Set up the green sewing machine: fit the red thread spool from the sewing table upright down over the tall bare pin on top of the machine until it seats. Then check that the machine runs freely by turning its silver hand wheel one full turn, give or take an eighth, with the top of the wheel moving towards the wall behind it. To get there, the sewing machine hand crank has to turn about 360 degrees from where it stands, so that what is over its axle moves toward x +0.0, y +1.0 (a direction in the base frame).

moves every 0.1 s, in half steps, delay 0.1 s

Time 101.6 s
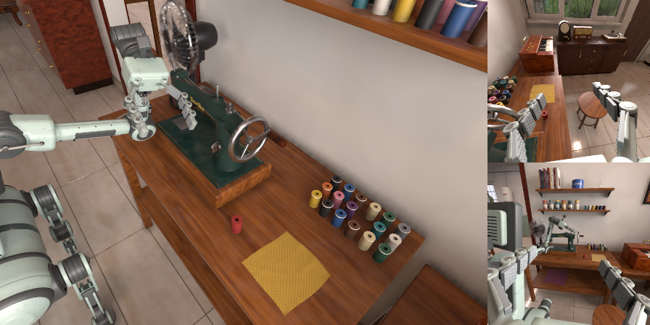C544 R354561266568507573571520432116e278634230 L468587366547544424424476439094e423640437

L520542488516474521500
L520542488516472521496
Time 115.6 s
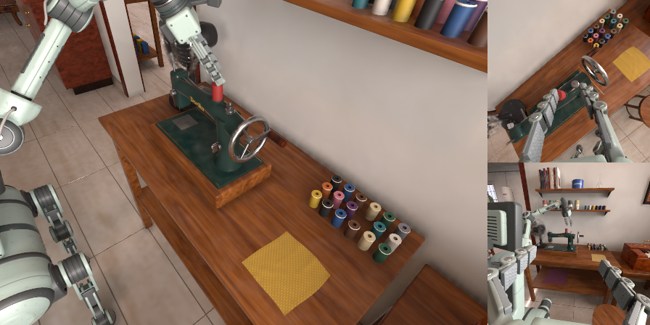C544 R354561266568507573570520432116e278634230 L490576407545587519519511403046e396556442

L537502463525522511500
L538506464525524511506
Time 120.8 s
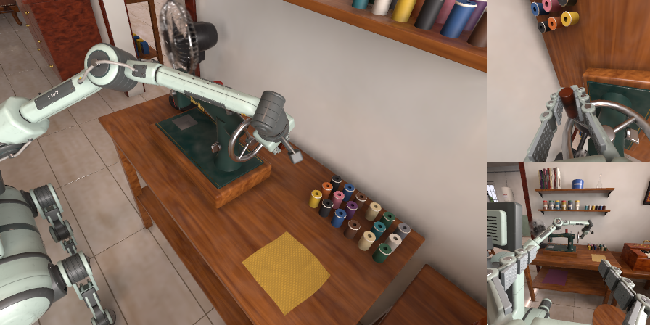C544 R354561266568507573571520432116e278634230 L531621395524579557437557448019e437568391

L470552477500500500507
L461538469
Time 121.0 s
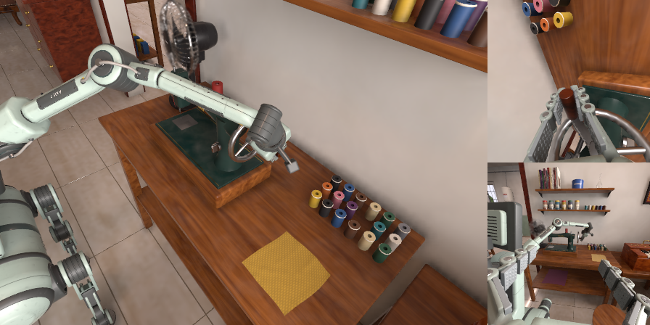C544 R354561266568507573571520432116e278634230 L529627394524579557436557448019e437569393

L453524463500502500506
L450508457
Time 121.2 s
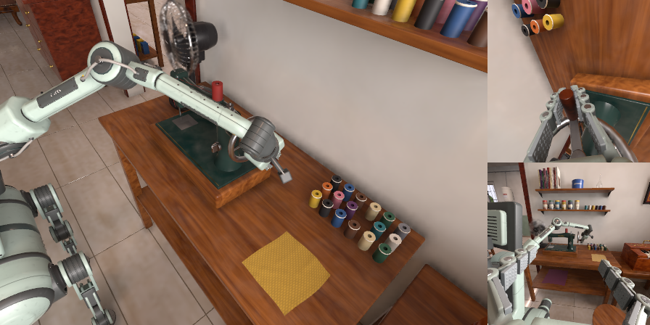C544 R354561266568507573571520432116e278634230 L525632391524579557437557448019e436568394

L450496457
L450478457
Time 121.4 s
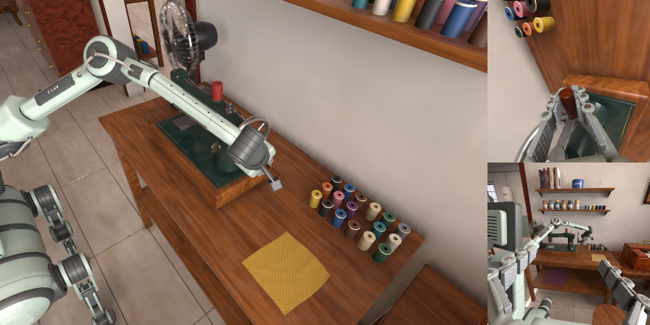C544 R354561266568507573571520432116e278634230 L520633386524579557437557448018e435565395

L451464458
L457450464e483478504
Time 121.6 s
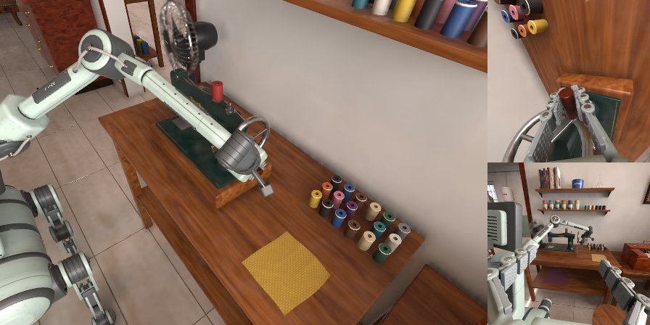C544 R354561266568507573571520432116e278634230 L515632382524579557437557448019e432562395

L465442470e488488514
L476436479e489488509
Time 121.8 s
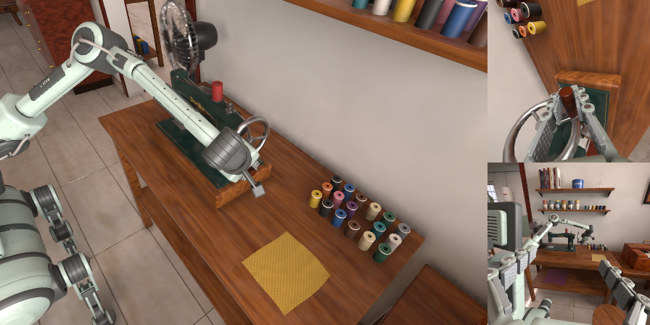C544 R354561266568507573571520432116e278634230 L510627378524579557437557448019e430560395

L483434486
L492430491
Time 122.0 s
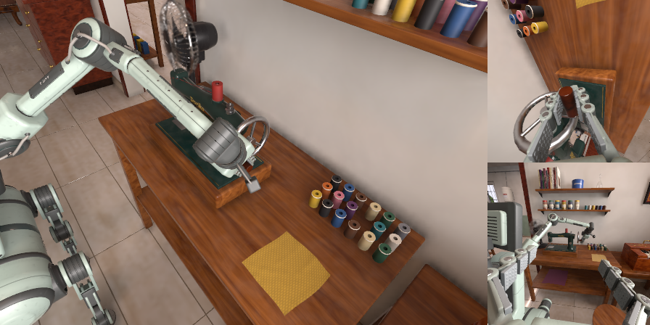C544 R354561266568507573571520432116e278634230 L508620376524579556436557448019e429559397

L500430497500500500500
L509430505
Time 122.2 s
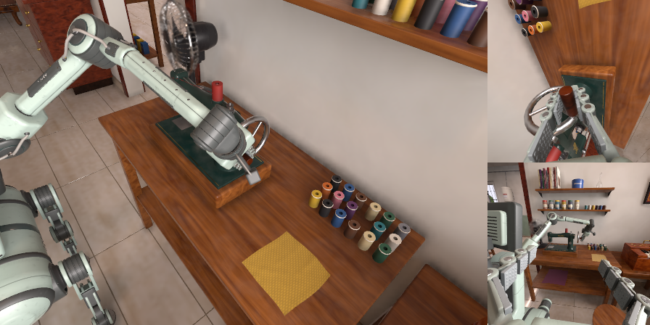C544 R355561266568507573571520432116e278634230 L508614376523579556436556447019e428557396

L518434513
L529446522503500497504
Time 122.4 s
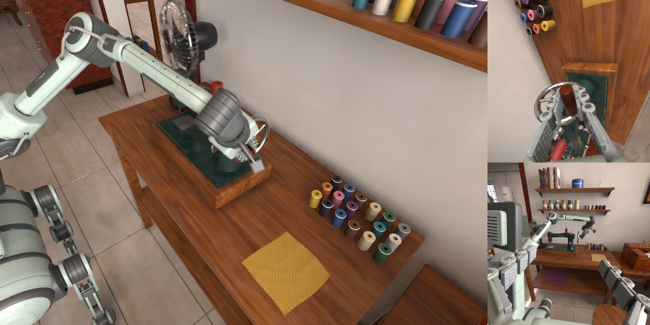C544 R355561266568507573571520432116e278634230 L509608377523580556436555447020e428556395

L538460530503502497506
L547476537
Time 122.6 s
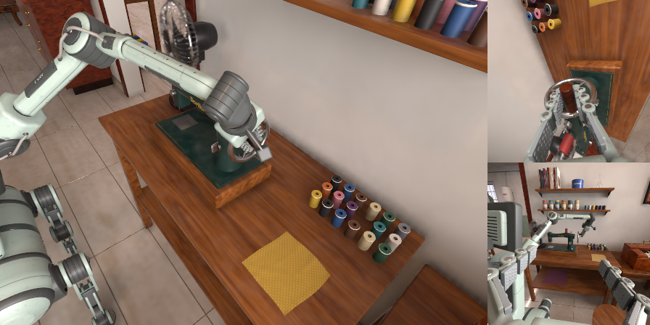C544 R354561266568507573571520432116e278634230 L512603379522580556436555446021e428556394

L552496541
L553516543501500498504
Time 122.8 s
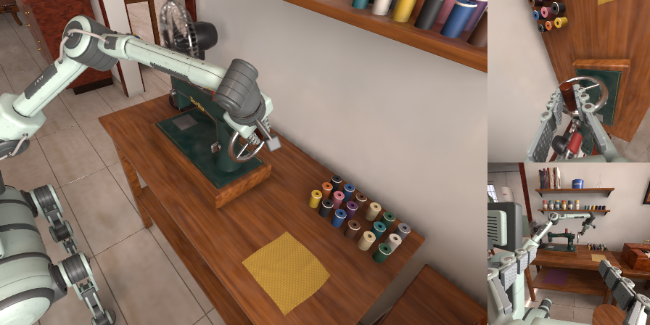C544 R354561266568507573571520432116e278634230 L517600383523580556436556447021e429557392

L552530541
L546546539
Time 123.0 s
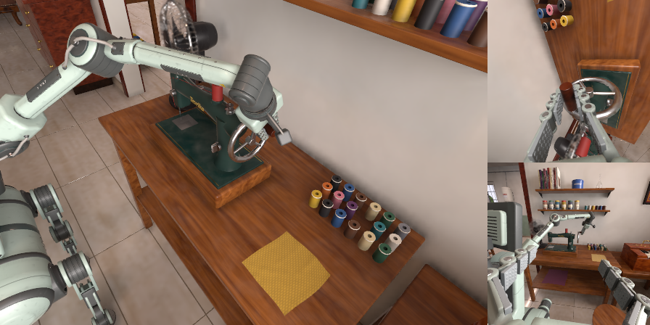C544 R354561266568507573571520432116e278634230 L522601387523580556436555447021e432561390

L540556534
L530562526503502497507
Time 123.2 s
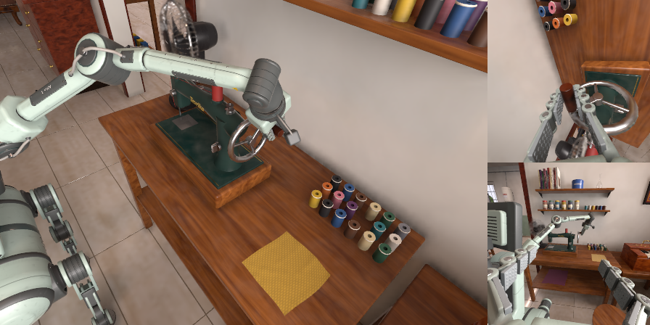C544 R354561266568507573571520432116e278634230 L526605391523580556436555447021e434564389

L523564519503502497504
L514550512500502500506
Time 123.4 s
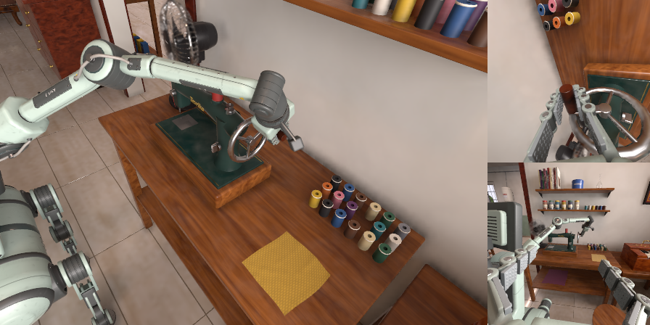C544 R354561266568507573571520432116e278634230 L529611394524579556436557447021e436567390

L508536506500502500504
L506522505500502500506
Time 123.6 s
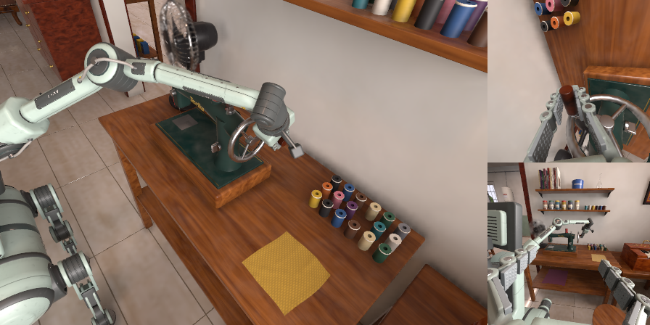C544 R354561266568507573571520432116e278634230 L530616394524579556437557447020e437569391

L505512504500500500504
hold
